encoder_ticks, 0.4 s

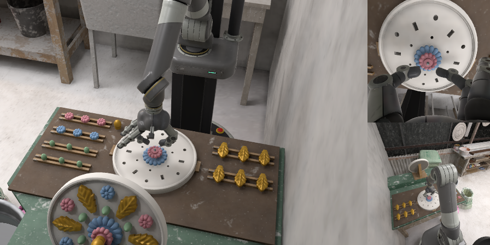R joints 3 25 -8 117 -6 45 60, 528 -77 872, 0 0 -100, 7 -100 0, 33, tips 0 -30 158, 30 119 162, 0 26 161, -30 119 162. Torso joints 714. Camera 1484 138 1959, -70 -8 -70, -16 99 4
2077,2336,1958,3375,1979,2557,2731,33,0,-30,158,30,119,162,0,26,161,-30,119,162,714

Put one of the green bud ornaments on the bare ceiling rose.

2075,2318,1955,3371,1966,2584,2721,33,0,-29,158,30,126,157,0,27,160,-30,125,157,714
